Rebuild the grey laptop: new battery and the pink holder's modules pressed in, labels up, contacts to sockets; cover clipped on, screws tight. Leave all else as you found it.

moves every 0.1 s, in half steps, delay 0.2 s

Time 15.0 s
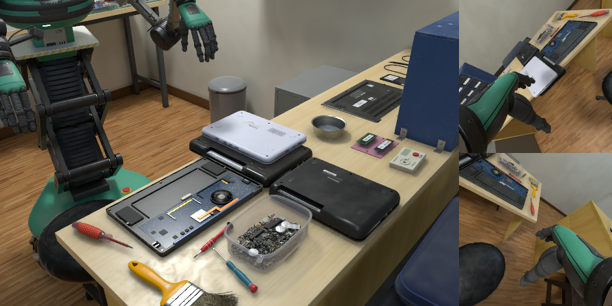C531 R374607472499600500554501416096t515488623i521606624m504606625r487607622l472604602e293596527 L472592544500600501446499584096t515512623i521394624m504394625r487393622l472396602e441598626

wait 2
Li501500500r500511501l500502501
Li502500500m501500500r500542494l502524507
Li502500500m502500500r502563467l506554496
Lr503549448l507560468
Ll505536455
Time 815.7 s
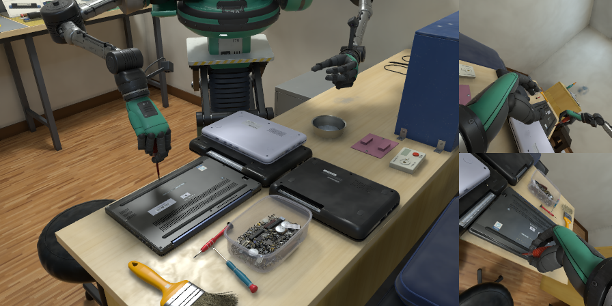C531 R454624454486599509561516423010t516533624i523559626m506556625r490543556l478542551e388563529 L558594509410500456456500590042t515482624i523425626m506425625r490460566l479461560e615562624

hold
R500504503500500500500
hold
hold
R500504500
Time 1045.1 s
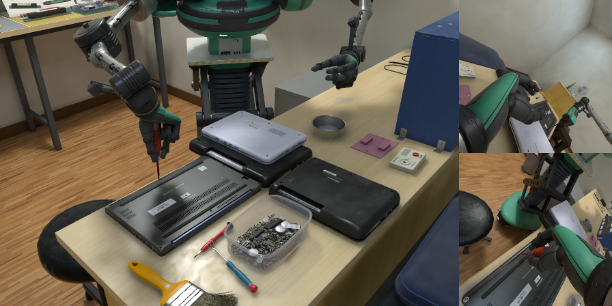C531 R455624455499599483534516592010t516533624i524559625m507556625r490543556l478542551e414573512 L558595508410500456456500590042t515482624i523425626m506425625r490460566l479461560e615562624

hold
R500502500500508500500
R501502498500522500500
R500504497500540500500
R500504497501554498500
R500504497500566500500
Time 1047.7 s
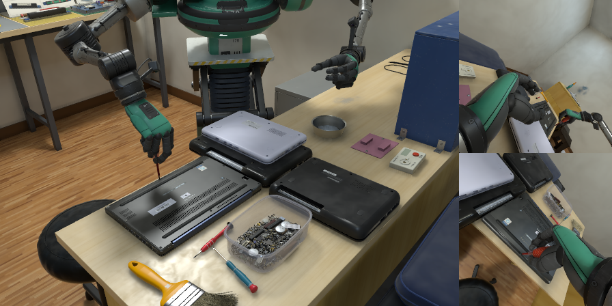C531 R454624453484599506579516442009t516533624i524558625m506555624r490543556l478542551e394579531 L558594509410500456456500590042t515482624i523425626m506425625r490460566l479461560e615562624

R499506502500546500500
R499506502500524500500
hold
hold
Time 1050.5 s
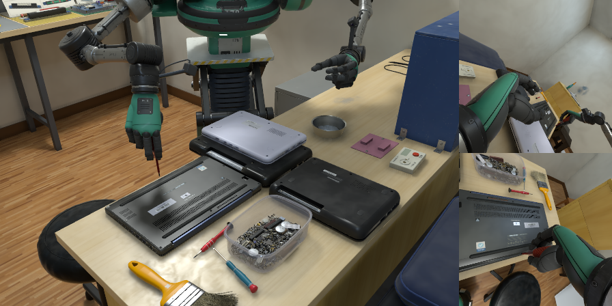C531 R453623455491598517517518403009t516533624i524559625m506556624r490543556l478542551e395582532 L558594509410500456456500590042t515482624i523425626m506425625r490460566l479461560e615562624

R503498500498394499500
R503498500500394497500
R504498501501392498500
R503498503501392498500
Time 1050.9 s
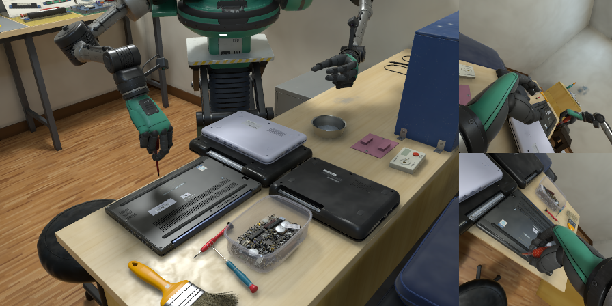C531 R454623454482598506580518442009t516533624i524559625m506556624r490543556l478542551e394579531 L558594509410500456456500590042t515482624i523425626m506425625r490460566l479461560e615562624

R503498503498394499500
R502500501498394499500
R500500503500394500500
R500500503502394501500
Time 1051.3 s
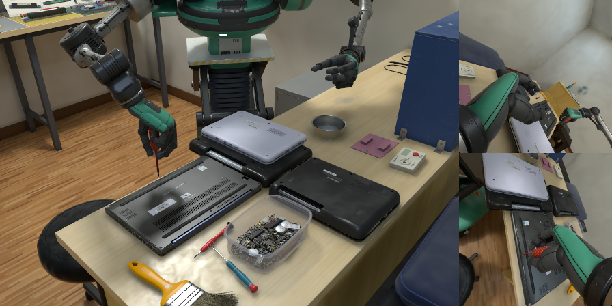C531 R455623454484598493597517515009t516533624i524559625m506556624r490543556l478542551e401578524 L558595508410500456456500590042t515482624i523425626m506425625r490460566l479461560e615562624

R499500502502394501500
R499500502500400500500t501516495i497490497m500497499e537466463
R499500502499436502500
R497500500500476503500
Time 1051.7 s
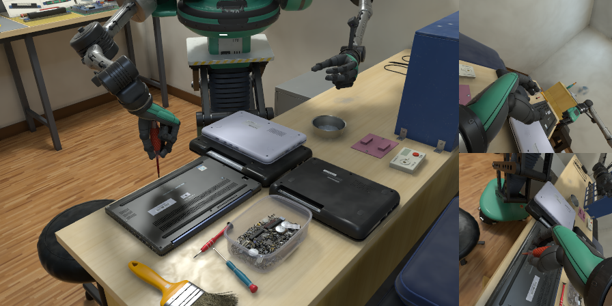C531 R455623455495599484559516579009t516533624i524559625m506556624r490543556l478542551e412575514 L558595508410500456456500590042t515482624i523425626m506425625r490460566l479461560e615562624

hold
hold
R500504503
R500508503
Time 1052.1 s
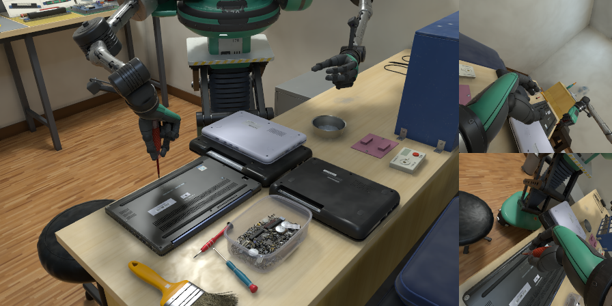C531 R455623455499599483534516593010t516533624i523559626m506556625r490543556l478542551e414572511 L558594508410500456456500590042t515482624i523425626m506425625r490460566l479461560e615562624

R500508503
hold
hold
hold
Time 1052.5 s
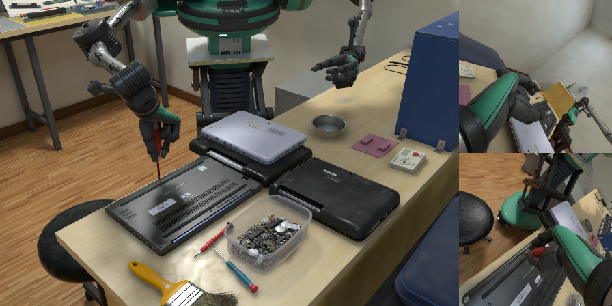C531 R455624455499599483534516592010t516533624i523559626m506556625r490543556l478542551e414572512 L558595508410500456456500590042t515482624i523425626m506425625r490460566l479461560e615562624

hold
R497500500
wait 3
R501502498500508500500
R501502498500522500500
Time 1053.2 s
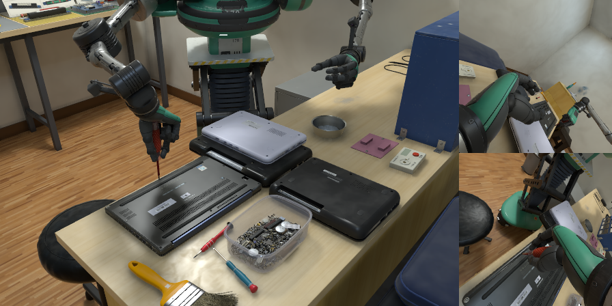C531 R455624455499599483534516592010t515533624i523559626m506556625r490543556l478542551e414572512 L558595508410500456456500590042t515482624i523425626m506425625r490460566l479461560e615562624

R500504497500540500500
R500504497500554500500
R500504497500566500500
R500504497500576500500
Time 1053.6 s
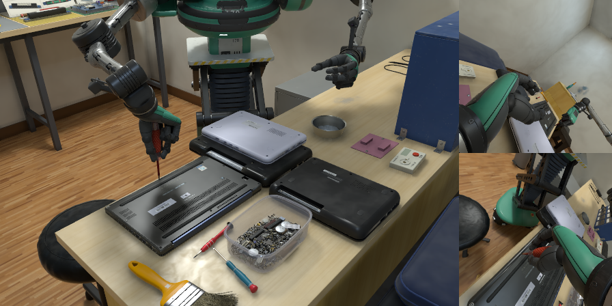C531 R455624455496599484548516586010t515533624i523559626m506556625r490543556l478542551e413573513 L558594509410500456456500590042t515482624i523425626m506425625r490460566l479461560e615562624

R500506497498582499500
R500506497498582499500
R498504499500576500500
R498506499500564500500
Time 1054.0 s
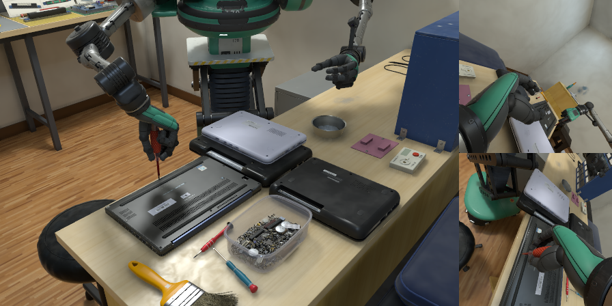C531 R455624454488598488585517550010t515533624i523559626m506556625r490543556l478542551e406576518 L558595509410500456456500590042t515482624i523425626m506425625r490460566l479461560e615562624

R498506499500544500500
R499506502500522500500
R499506502
hold
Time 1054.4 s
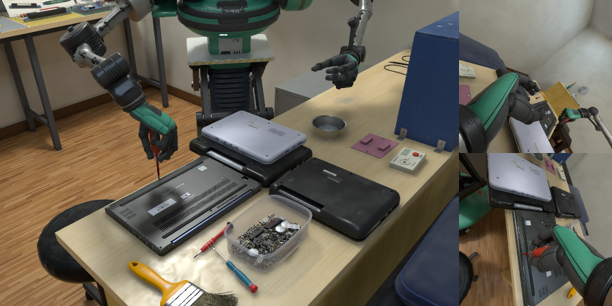C531 R455624454483598494598517508010t515533624i523559626m506556625r490543556l478542551e400578524 L558594509410500456456500590042t515482624i523425626m506425625r490460566l479461560e615562624

hold
R498506499500508500500
R498506499500524500500
R498506499502542501500
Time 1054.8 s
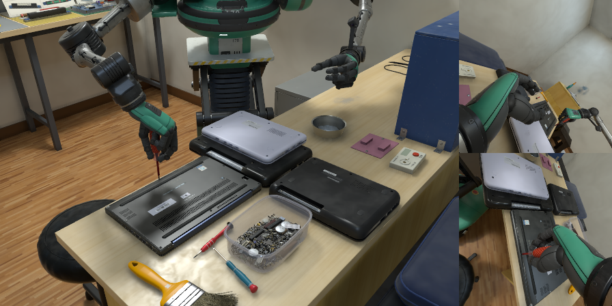C531 R455624454483598494598517505010t515533624i523559626m506556625r490543556l478542551e399578525 L558595509410500456456500590042t515482624i523425626m506425625r490460566l479461560e615562624

R497506497502556501500
R497506497500568500500
R496506499500574500500
R496506499500578500500
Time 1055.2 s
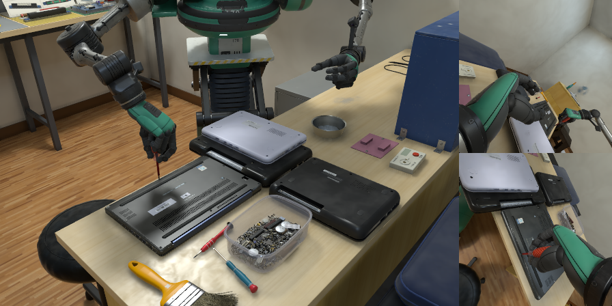C531 R455624454482598499596517478010t515533624i523559626m506556625r490543556l478542551e397578527 L558594509410500456456500590042t515482624i523425626m506425625r490460566l479461560e615562624

R496506499500578500500
R497506500500572500500
R497508500500564500500
R497508500502546501500
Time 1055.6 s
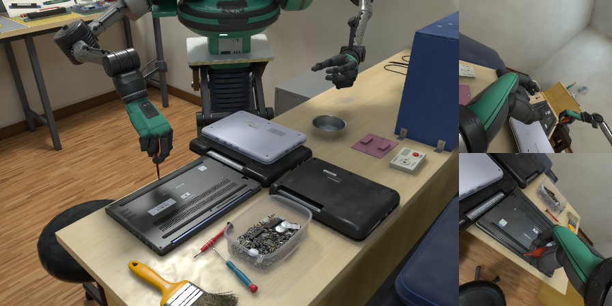C531 R454624454484598508570517431010t515533624i523559626m506556625r490543556l478542551e393578532 L558594509410500456456500590042t515482624i523425626m506425625r490460566l479461560e615562624

R499506502502524501500
hold
hold
hold
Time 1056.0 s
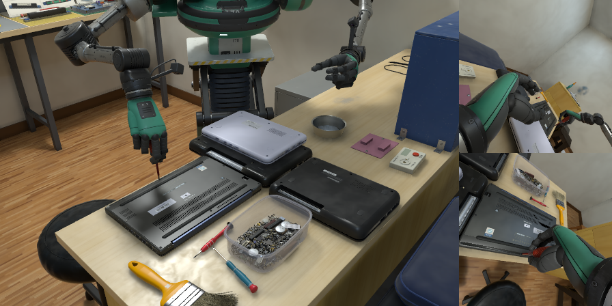C531 R454624454488598513544517412010t515533624i523559626m506556625r490543556l478542551e393579532 L558594509410500456456500590042t515482624i523425626m506425625r490460566l479461560e615562624

R500508500500508500500
R499508502500522500500
R499506502502538501500
R499506502503552500500
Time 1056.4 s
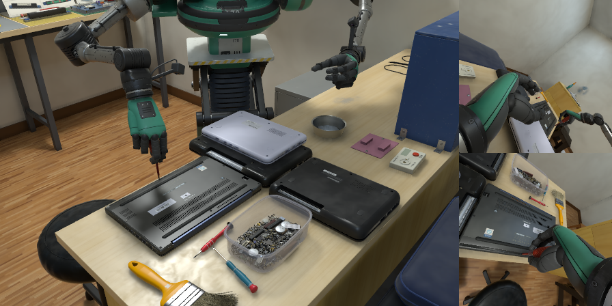C531 R454624454488598513541517410010t515533624i523558626m506556625r490543556l478542551e393580532 L558594509410500456456500590042t515482624i523425626m506425625r490460566l479461560e615562624

R499508502503566500500
R497508503500574500500
R497508503500580500500
R497506503502582501500
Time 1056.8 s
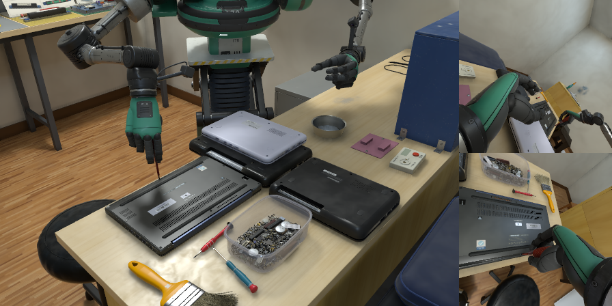C531 R453624454494598517507517402010t515533624i523558626m506556625r490543556l478542551e396582531 L558594509410500456456500590042t515482624i523425626m506425625r490460566l479461560e615562624

R497506503502576501500
R497506503502566501500
R500506503502546501500
R500506503502522501500
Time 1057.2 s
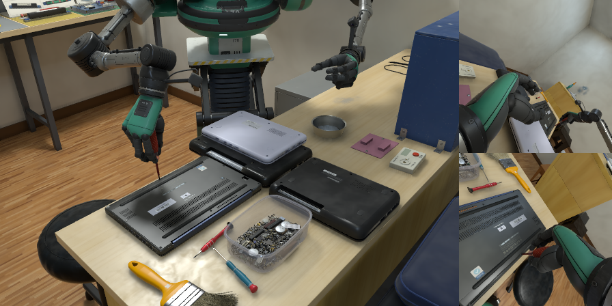C531 R453624454504598517453517413010t515533624i523558626m506556625r490543556l478542551e403587528 L558594509410500456456500590042t515482624i523425626m506425625r490460566l479461560e615562624

hold
R500506500
hold
R502500501
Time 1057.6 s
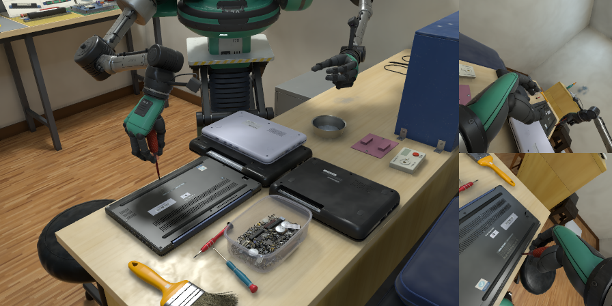C531 R453624455507598516436517425010t515533624i523558626m506556625r490543556l478542551e407588526 L558594509410500456456500590042t515482624i523425626m506425625r490460566l479461560e615562624

R502490501
R500486500500476500500
R501490498500436500500
R503496500500406500500
R506498499500394500500e447468527
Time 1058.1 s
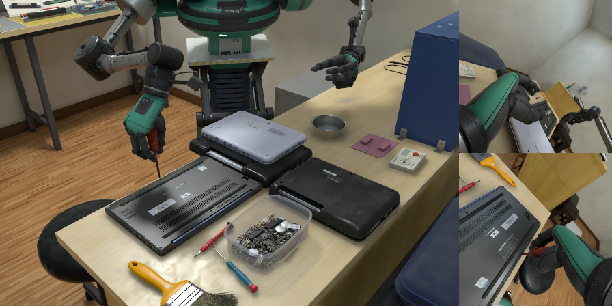C531 R453623455506598517441517421010t515533624i523559626m506556625r490543556l478542551e406588526 L558595508410500456456500590042t515482624i523425626m506425625r490460566l479461560e615562624

R506500499500392500500
R507500501498394499500
R506500502500394497500
R504498501500394497500
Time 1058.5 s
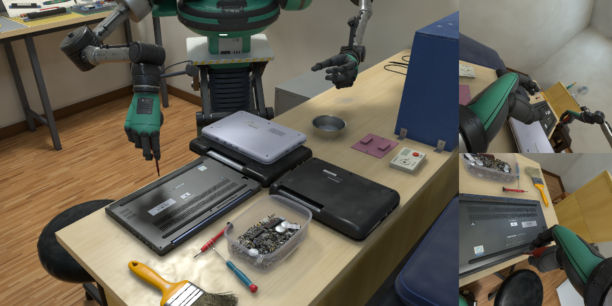C531 R454623454492598517508518402010t515533624i523559626m506556625r490543556l478542551e396582531 L558594509410500456456500590042t515482624i523425626m506425625r490460566l479461560e615562624

R504498501498394499500
R503498503498394499500
R503498503500392500500
R503498503500392500500
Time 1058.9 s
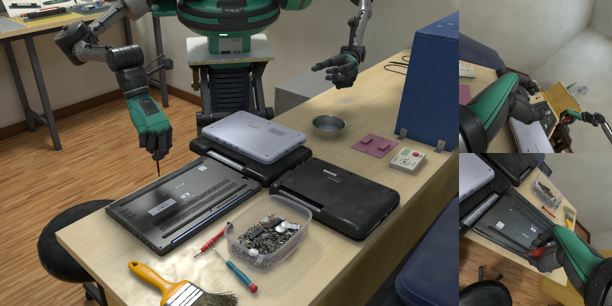C531 R454623454483598507574518435010t515533624i523559626m506556625r490543556l478542551e394579532 L558594509410500456456500590042t515482624i523425626m506425625r490460566l479461560e615562624

R502498504501394498500
R500500503501394498500
R499500502500394500500
R499500502500394500500
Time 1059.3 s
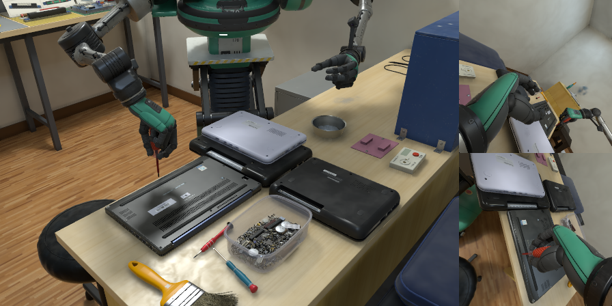C531 R455623455483598493598518506010t515533624i523559626m506556625r490543556l478542551e399578525 L558595508410500456456500590042t515482624i523425626m506425625r490460566l479461560e615562624

R497500503500394500500
R497502503499392502500e544476461
R497500503499416502500
R499498502502458501500
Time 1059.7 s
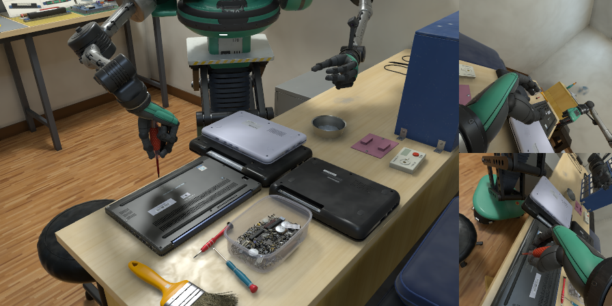C531 R455623455494598484567517573010t515533624i523559626m506556625r490543556l478542551e410576516 L558595508410500456456500590042t515482624i523425626m506425625r490460566l479461560e615562624

hold
R498500499
hold
hold
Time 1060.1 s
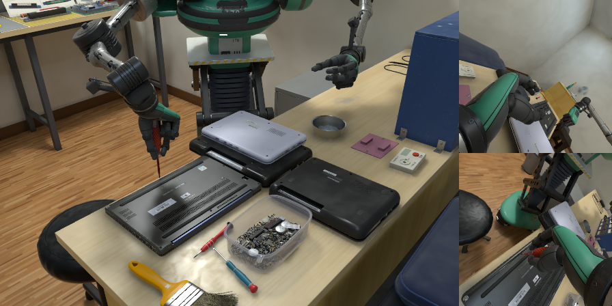C531 R455623455500598482534516593010t515533624i523559626m506556625r490543556l478542551e414573512 L558594508410500456456500590042t515482624i523425626m506425625r490460566l479461560e615562624

R499506502
R499510502
R499508502
R500502500
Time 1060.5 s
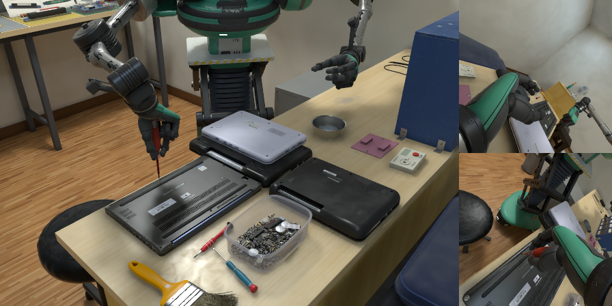C531 R455623455500598483534516592010t515533624i523559626m506556625r490543556l478542551e414573512 L558595508410500456456500590042t515482624i523425626m506425625r490460566l479461560e615562624

hold
hold
R500502500500508500500
R501502498500522500500
R501504498500538500500
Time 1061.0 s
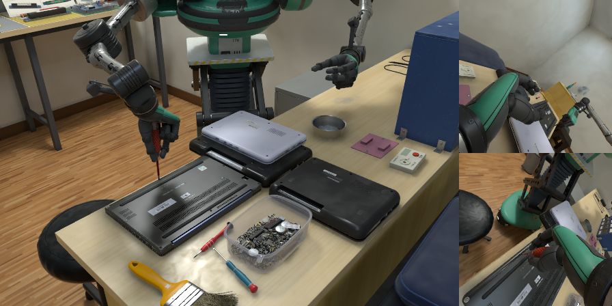C531 R455624455500598482535517592010t515533624i523559626m506556625r490543556l478542551e414574512 L558595509410500456456500590042t515482624i523425626m506425625r490460566l479461560e615562624

R501504498500554500500
R501504498500566500500
R500506497500576500500
R500506497500582500500
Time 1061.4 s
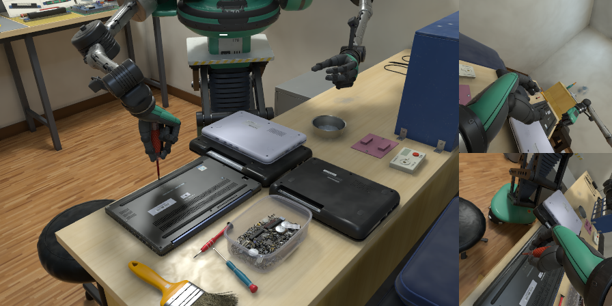C531 R455624455495598483557517581010t515533624i523559626m506556625r490543556l478542551e411575515 L558594509410500456456500590042t515482624i523425626m506425625r490460566l479461560e615562624

R500506497500582500500t503516495m500497499
R498506499500576500500
R498506499500564500500
R500506500500544500500
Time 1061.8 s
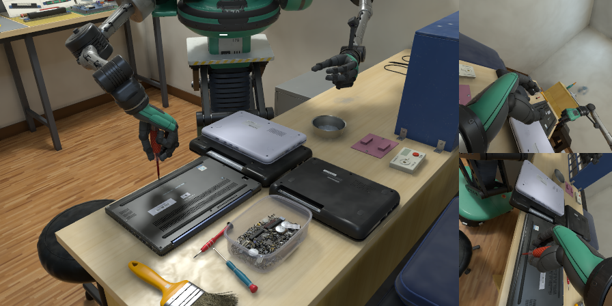C531 R455624454486598488591517537010t515533624i523558626m506556625r490543556l478542551e404578521 L558594509410500456456500590042t515482624i523425626m506425625r490460566l479461560e615562624

R500506500500522500500
R499506502
hold
hold
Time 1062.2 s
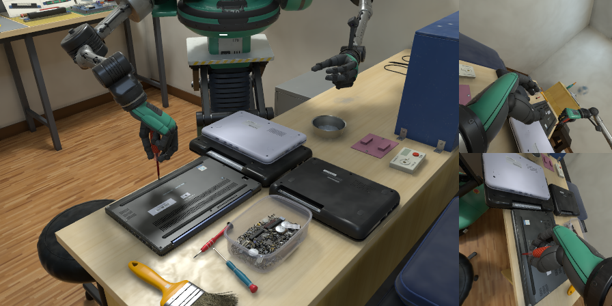C531 R455624454483598493598518505010t515533624i523558626m506556625r490543556l478542551e400579525 L558594509410500456456500590042t515482624i523425626m506425625r490460566l479461560e615562624

R499506502501508498500
R499506502501524498500
R498506499502540501500
R498506499502556501500
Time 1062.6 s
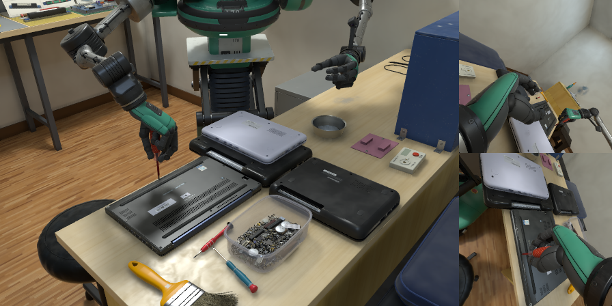C531 R455624454483598493598517503010t515533624i523558626m506556625r490543556l478542551e400579526 L558595509410500456456500590042t515482624i523425626m506425625r490460566l479461560e615562624

R498506499502568501500
R497506500501574498500
R497508500501578498500
R497506500502578501500
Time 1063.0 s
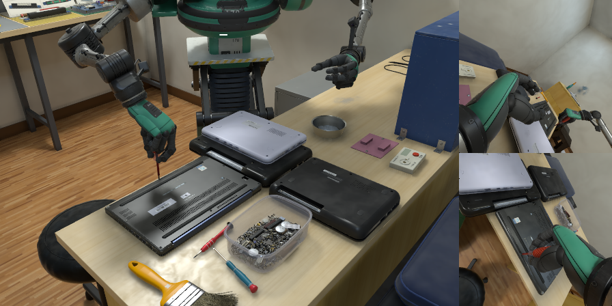C531 R455624454481598499594518472010t515533624i523558626m506556625r490543556l478542551e396580529 L558595509410500456456500590042t515482624i523425626m506425625r490460566l479461560e615562624

R497506500502572501500
R498506499501564498500
R498506499501548498500
hold
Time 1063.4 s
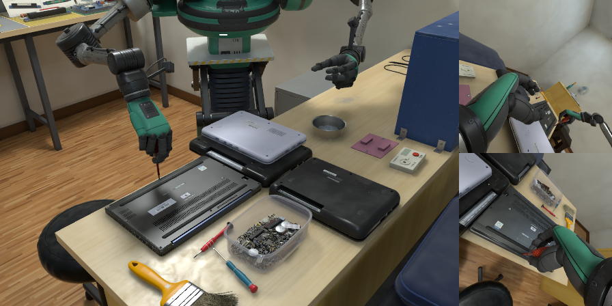C531 R454624454484598510561518423010t515533624i523559626m506556625r490543556l478542551e394581532 L558594509410500456456500590042t515482624i523425626m506425625r490460566l479461560e615562624

R500506503502506501500
hold
hold
R499506502500508500500
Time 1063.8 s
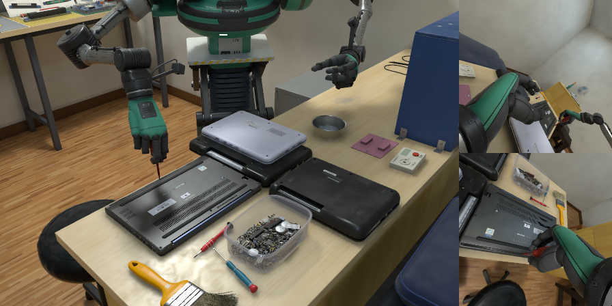C531 R454624454487598513544517412010t515533624i523558626m506556625r490543556l478542551e395582532 L558594509410500456456500590042t515482624i523425626m506425625r490460566l479461560e615562624

R499508502500522500500
R497508500502540501500
R497506500502554501500
R496506502502566501500
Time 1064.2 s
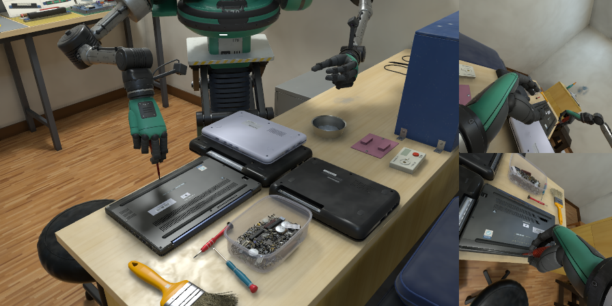C531 R454624454488598514537517409010t515533624i523558626m506556625r490543556l478542551e395582533 L558594509410500456456500590042t515482624i523425626m506425625r490460566l479461560e615562624

R496508502500574500500
R496508502500580500500
R495506503502582501500
R496506502502578501500
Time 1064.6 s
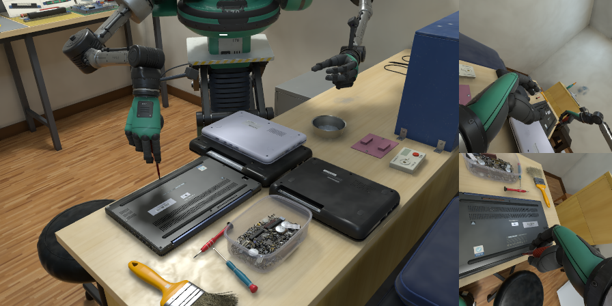C531 R454624454496598518493517402010t515532624i523558626m506556625r490543556l478542551e399585531 L558594509410500456456500590042t515482624i523425626m506425625r490460566l479461560e615562624

R497508503502566501500
R500508503502546501500
R500508503
R499508502500506500500
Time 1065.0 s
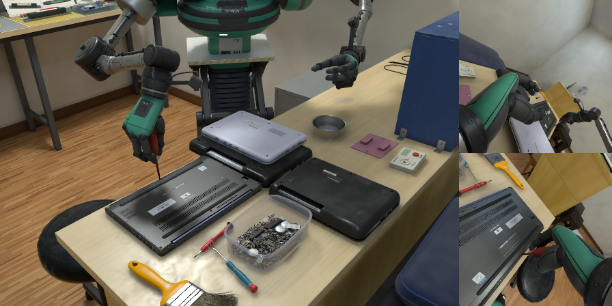C531 R453624454506598517443517419010t516532624i523558626m506556625r490543556l478542551e407590527 L558594509410500456456500590042t515482624i523425626m506425625r490460566l479461560e615562624

hold
hold
R500496500
R502486501502492501500
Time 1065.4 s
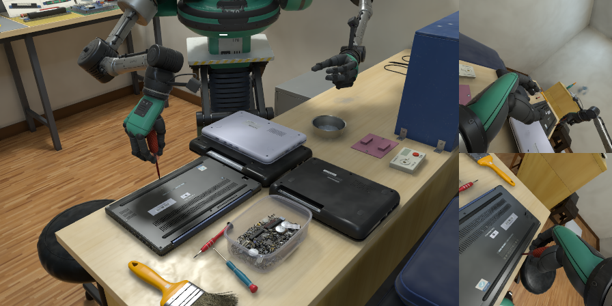C531 R453624455507598516436517425010t515532624i523558626m506556625r490543556l478542551e408590527 L558594509410500456456500590042t515482624i523425626m506425625r490460566l479461560e615562624

R504486498502456501500
R504492498500418500500
R503498500500398500500
R504498501500394500500e447470524
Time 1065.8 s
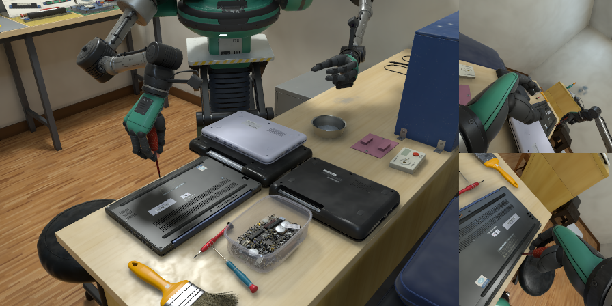C531 R453623454505598518446518418010t516533624i523559626m506556625r490543556l478542551e407589527 L558595508410500456456500590042t515482624i523425626m506425625r490460566l479461560e615562624

R504498501498392499500
R504498501498392499500
R504500501498392499500
R503498503500394497500
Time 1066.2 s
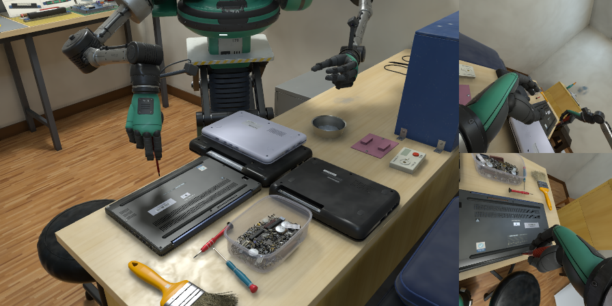C531 R454622454491598517517518403010t516533624i523559626m506556625r490543556l478542551e397584532 L558594509410500456456500590042t515482624i523425626m506425625r490460566l479461560e615562624

R503498503500394497500
R503498503500392497500
R502500504500392497500
R500498503498394499500
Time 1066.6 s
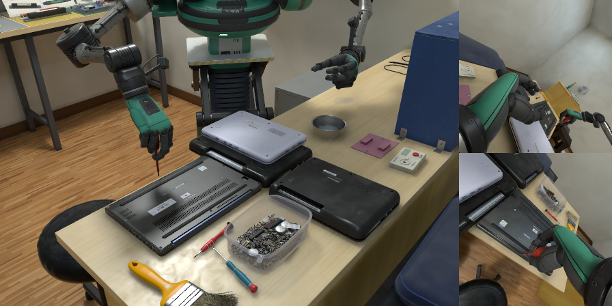C531 R454622454482598506580518442010t516533624i523559626m506556625r490543556l478542551e395580531 L558594509410500456456500590042t515482624i523425626m506425625r490460566l479461560e615562624

R500498503498394499500
R500498503500394500500
R497500503500394500500
R497500503500394500500
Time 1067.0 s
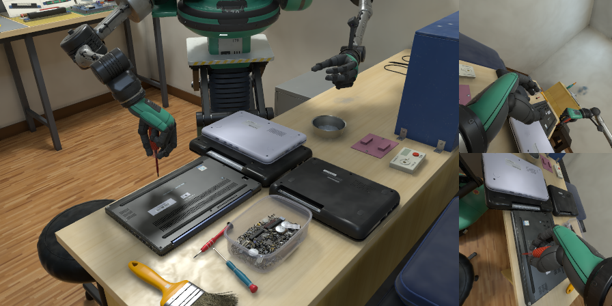C531 R455623455484598491597517515010t516533624i523559626m506556625r490543556l478542551e401579524 L558594508410500456456500590042t515482624i523425626m506425625r490460566l479461560e615562624

R496502502500392500500
R497502500502400501500e540464460
R499500502502436501500
R497498500t501516495i499490496m500498499
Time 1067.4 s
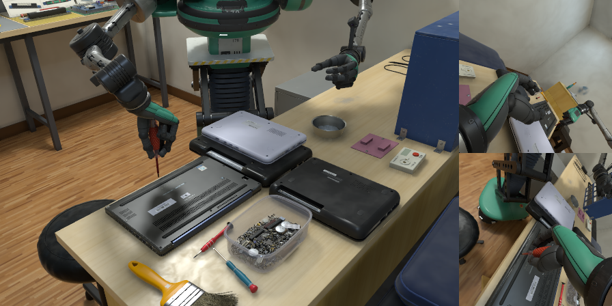C531 R455623455496598483559516579010t516533624i523559626m506556625r490543556l478542551e411576515 L558594508410500456456500590042t515482624i523425626m506425625r490460566l479461560e615562624

hold
hold
R500504500
R500508500
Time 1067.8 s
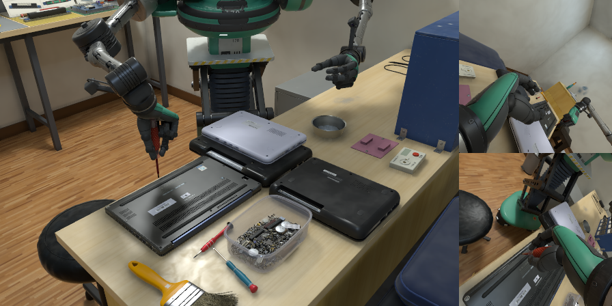C531 R454623455501599483534516593010t515533624i524558625m506556625r490543556l478542551e413573512 L558594508410500456456500590042t515482624i523425626m506425625r490460566l479461560e615562624

R502508501
hold
R499500502
hold
